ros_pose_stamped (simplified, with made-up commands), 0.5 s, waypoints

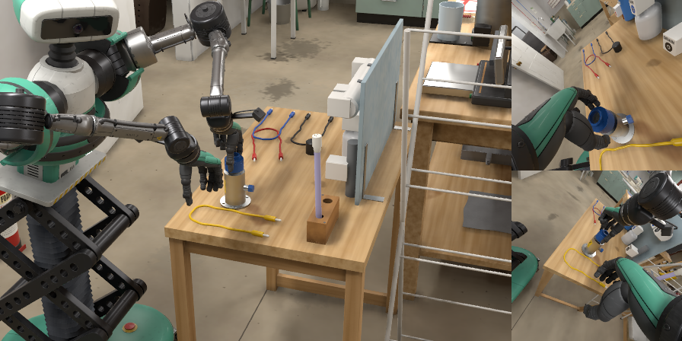R 437 -70 918, 1 -1 -100, 12 99 -1, 59, tips 15 10 124, 21 84 125, 4 84 125, -12 85 122, -27 84 111. L 436 170 888, 1 0 -100, 18 -98 0, 61, tips 15 -9 124, 24 -84 125, 6 -84 125, -10 -40 66, -22 -39 60. Base. Camera 1074 -1441 1760, -30 83 -46, 94 33 -2
right_pose: {position: {x: 0.4371, y: -0.0698, z: 0.9181}, orientation: {x: 0.058, y: 0.998, z: -0.003, w: 0.003}}
right_gripper: {position: 0.0594}
right_thumb: {thumb_x: 0.0150, thumb_y: 0.0096, thumb_z: 0.1243}
right_index: {index_x: 0.0210, index_y: 0.0842, index_z: 0.1253}
right_middle: {middle_x: 0.0040, middle_y: 0.0839, middle_z: 0.1253}
right_ring: {ring_x: -0.0124, ring_y: 0.0853, ring_z: 0.1217}
right_little: {little_x: -0.0268, little_y: 0.0840, little_z: 0.1106}
left_pose: {position: {x: 0.4356, y: 0.1697, z: 0.8878}, orientation: {x: 0.996, y: 0.088, z: 0.006, w: 0.002}}
left_gripper: {position: 0.0606}
left_thumb: {thumb_x: 0.0149, thumb_y: -0.0089, thumb_z: 0.1245}
left_index: {index_x: 0.0237, index_y: -0.0844, index_z: 0.1253}
left_middle: {middle_x: 0.0061, middle_y: -0.0845, middle_z: 0.1251}
left_ring: {ring_x: -0.0101, ring_y: -0.0400, ring_z: 0.0663}
left_little: {little_x: -0.0216, little_y: -0.0388, little_z: 0.0597}
base: {forward: 0.0000, left: 0.0000, turn_left: 0.000}

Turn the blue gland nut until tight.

right_pose: {position: {x: 0.4373, y: -0.0696, z: 0.9182}, orientation: {x: 0.058, y: 0.998, z: -0.003, w: 0.003}}
right_gripper: {position: 0.0592}
right_thumb: {thumb_x: 0.0151, thumb_y: 0.0096, thumb_z: 0.1243}
right_index: {index_x: 0.0209, index_y: 0.0840, index_z: 0.1253}
right_middle: {middle_x: 0.0041, middle_y: 0.0841, middle_z: 0.1253}
right_ring: {ring_x: -0.0125, ring_y: 0.0857, ring_z: 0.1217}
right_little: {little_x: -0.0279, little_y: 0.0879, little_z: 0.1095}
left_pose: {position: {x: 0.4365, y: 0.1706, z: 0.8880}, orientation: {x: 0.999, y: 0.051, z: 0.005, w: 0.002}}
left_gripper: {position: 0.0431}
left_thumb: {thumb_x: 0.0149, thumb_y: -0.0156, thumb_z: 0.1245}
left_index: {index_x: 0.0237, index_y: -0.0793, index_z: 0.1254}
left_middle: {middle_x: 0.0061, middle_y: -0.0794, middle_z: 0.1252}
left_ring: {ring_x: -0.0101, ring_y: -0.0399, ring_z: 0.0662}
left_little: {little_x: -0.0214, little_y: -0.0388, little_z: 0.0597}
base: {forward: -0.0001, left: 0.0000, turn_left: 0.000}
